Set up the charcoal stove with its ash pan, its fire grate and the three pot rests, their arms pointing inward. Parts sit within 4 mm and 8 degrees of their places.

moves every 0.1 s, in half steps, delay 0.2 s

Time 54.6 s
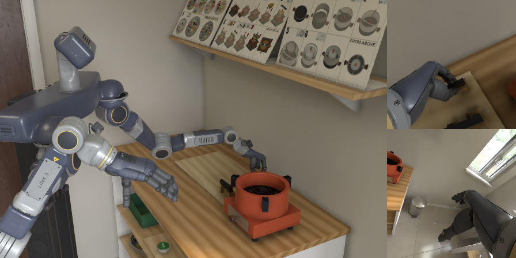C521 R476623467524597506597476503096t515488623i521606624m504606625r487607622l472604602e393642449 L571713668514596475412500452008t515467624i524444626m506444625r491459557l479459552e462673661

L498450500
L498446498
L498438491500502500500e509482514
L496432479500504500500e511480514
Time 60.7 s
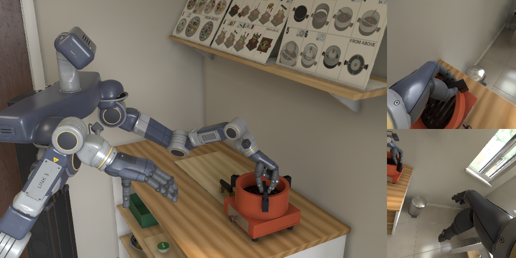C521 R476623467524597506597476503096t515488623i521606624m504606625r487607622l472604602e393642449 L563681576495597475400496502008t515467625i524445626m506444626r490458556l478458551e484662638

hold
Lt502491498i498507498m500503499
L498496502t501497499i499502499m500501499
L498494502t500501500i500499500m500499500
L498492502t500502500i500498500m500498500
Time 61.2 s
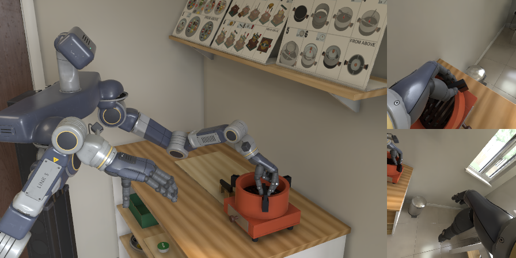C521 R476623467524597506597476503096t515488623i521606624m504606625r487607622l472604602e393642449 L563682577496597475400496502008t515468625i524445626m506444626r490458556l478458551e484662638

L498484502t500503500i500497500m500497500
L498474502t500504500i500496500m500495500
L497458504t500510499i500486499m500487499r500500503l500502504e514476503
L498448508500498500500t500507500m500489500r500501504l500501503e517468505
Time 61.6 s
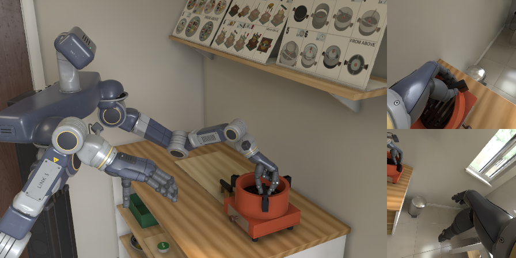C521 R476623467524597506597476503096t515488623i521606624m504606625r487607622l472604602e393642449 L563679576496597474400496502013t515470625i524443626m506441626r490458556l478458551e485661638

L502456533504494499500t500504500m500492500r500502507l501502506
L504472562511490496500r500501504l501501504
L503486586515486495500t500499500r500500504l500500503
L499492600517482495500r500500502l500500502
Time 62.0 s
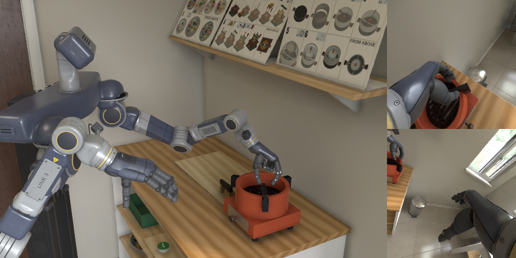C521 R476623466524597506597476503096t515488623i521606624m504606625r487607622l472604602e393642449 L563670581497597477400497499033t515478625i524430625m506430625r490459561l479460556e486656641

L491496606517480495500r500500502l500500502
L483500607519480496500r500500502e479504547
L472504602521480498500r500500502e474506548
L462508599521478498500r500501501e471512543
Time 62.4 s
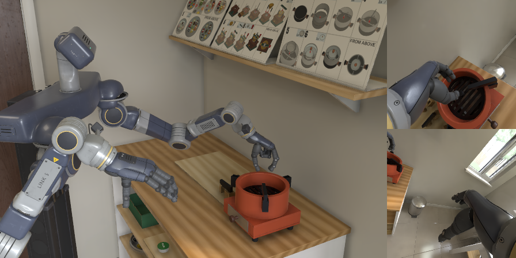C521 R476623467524597506597476503096t515488623i521606624m504606625r487607622l472604602e393642449 L563669603504599490401502485033t515477625i524429625m506430626r490459564l478461559e482658651

L455516593521478498500i500501500
L448526588520478500500
L442540578520480502500
L439552570518482502500
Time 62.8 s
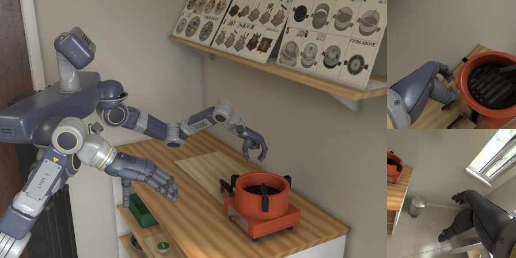C521 R476623467524597506597476503096t515488623i521606624m504606625r487607622l472604602e393642449 L555671625506600506405508470032t515477625i524430625m506430626r490460566l478461559e474663660

L442566558516484501500e437542518
L446576548514486503500e436542512
L456576538510488502500e440542503
L464572528508490502500e448538496
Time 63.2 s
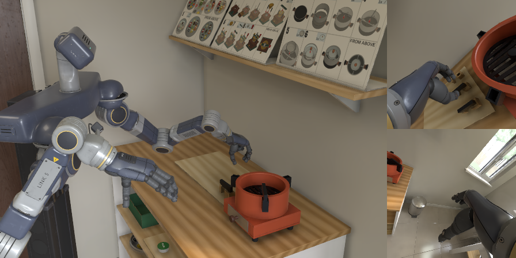C521 R476623467524597506597476503096t515488623i521606624m504606625r487607622l472604602e393641449 L542684640504598520410512459032t515477625i524430625m506430626r490460566l478461559e460672665

L472562519506494501500
L478552516504496501500
L483540513504496501500
L486528507
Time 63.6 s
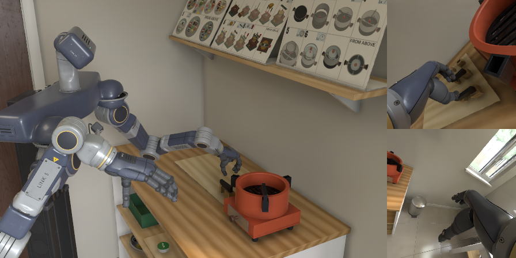C521 R476623467524597506597476503096t515488623i521606624m504606625r487607622l472604602e394642449 L535699646502597525412514454032t515477625i524430625m506430626r490460566l478461559e449680663

L493514505
hold
hold
L498498500
